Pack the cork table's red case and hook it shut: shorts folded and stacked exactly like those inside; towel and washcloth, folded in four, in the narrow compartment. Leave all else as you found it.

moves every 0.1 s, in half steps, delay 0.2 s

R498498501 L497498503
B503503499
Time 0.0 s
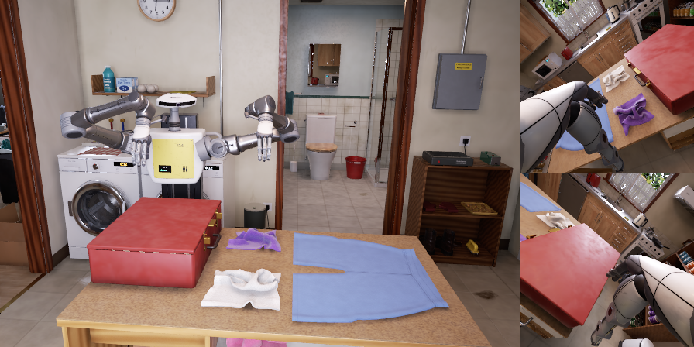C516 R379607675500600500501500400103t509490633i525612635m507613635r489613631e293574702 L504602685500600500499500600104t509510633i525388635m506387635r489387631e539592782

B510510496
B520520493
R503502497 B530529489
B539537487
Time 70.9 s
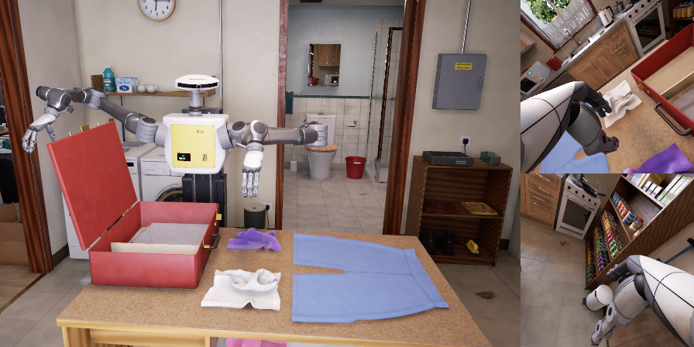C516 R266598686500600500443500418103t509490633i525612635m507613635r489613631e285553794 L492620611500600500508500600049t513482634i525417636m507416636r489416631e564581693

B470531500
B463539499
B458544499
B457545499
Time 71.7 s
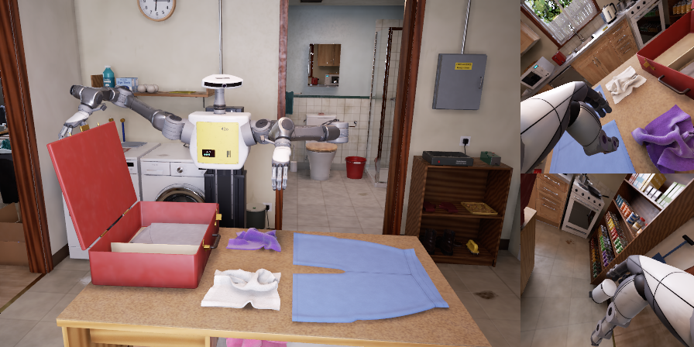C516 R296597710500600500443500418103t509490633i525612635m507613635r489613631e312553816 L521620635500600499509501600049t513482634i525417636m507416636r489416631e590581714

L494498498500500500500 B492509500
B498506500
B501511500
B500521500
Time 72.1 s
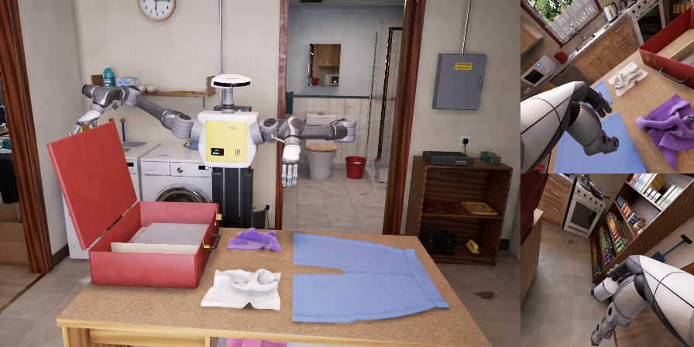C516 R303597716500600500443500418103t509490633i525612635m507613635r489613631e322553823 L529620641500600499509501600049t513482634i525417636m507416636r489416631e600581722

B500530500
B500539500
B500546500
B500553500
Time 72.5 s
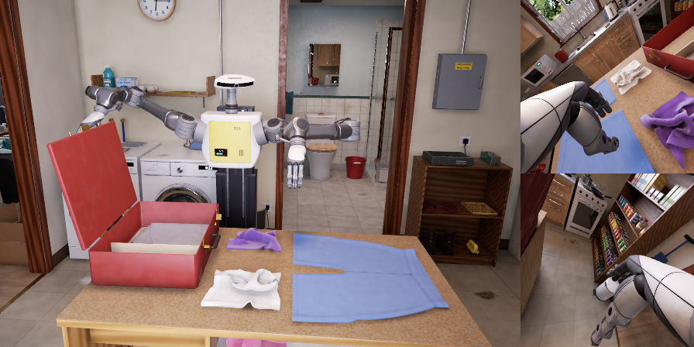C516 R314597715500600500443500418103t509490633i525612635m507613635r489613631e333553823 L540619640500600499509501600049t513482634i525417636m507416636r489416631e612581722

B500559501
B500564501
B500568501
B500572500
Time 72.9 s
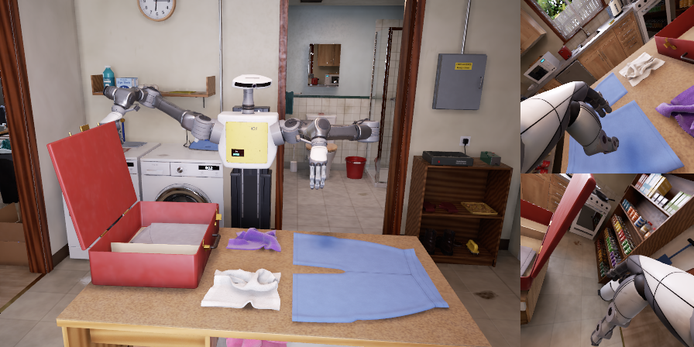C516 R337598712500600500443500418103t509490633i525612635m507613635r489613631e357553820 L563620637500600499508501600049t513482634i525417636m507416636r489416631e635581719

B500575500
B500575500
B500575501
B500574501
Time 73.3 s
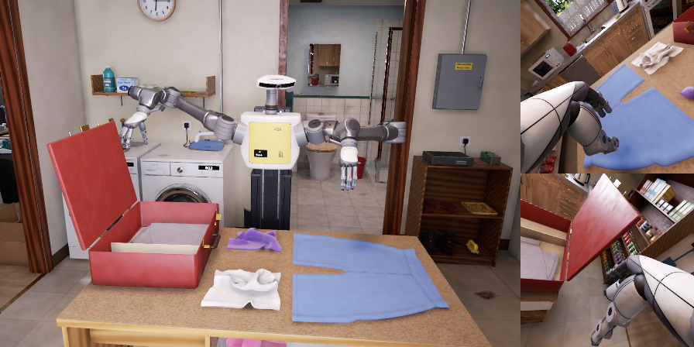C516 R368597710500600500443500418103t509490633i525612635m507613635r489613631e387553818 L593620635500600499508501600049t513482634i525417636m507416636r489416631e665581717

B500571501
B500568500
B500564500
B500558500
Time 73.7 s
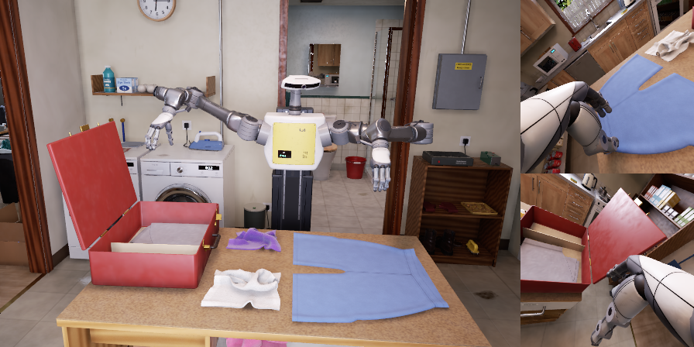C516 R394597707500600500443500418103t509490633i525612635m507613635r489613631e409553815 L620620633500600499508501600049t513482634i525417636m507416636r489416631e688581715

B500551501
B500544501
B500537500
B500529500
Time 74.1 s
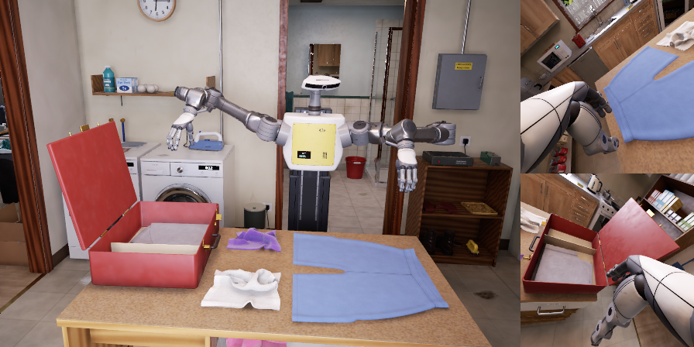C516 R420597705500600500443500418103t509490633i525612635m507613635r489613631e438553813 L646620631500600499508501600049t513482634i525417636m507416636r489416631e716581713

B500520500
B500511500
hold
hold
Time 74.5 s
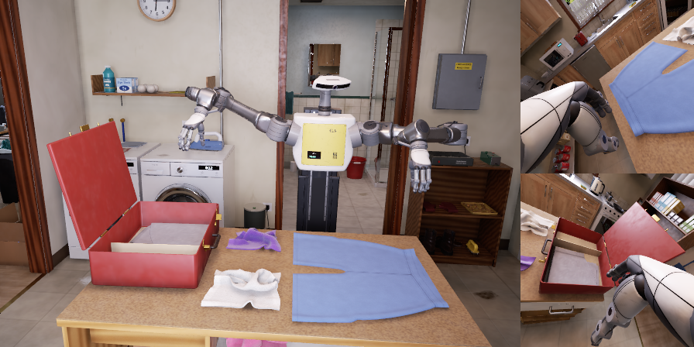C516 R429597704500600500443500418103t509490633i525612635m507613635r489613631e447553812 L655620630500600499508501600049t513482634i525417636m507416636r489416631e726581712

hold
hold
hold
hold
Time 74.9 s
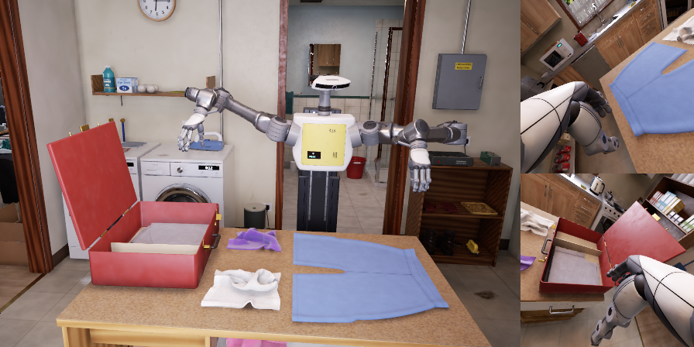C516 R428598704500600500443500418103t509490633i525612635m507613635r489613631e447553812 L654619630500600499508501600049t513482634i525417636m507416636r489416631e726581712

hold
hold
hold
R505498497499500498500
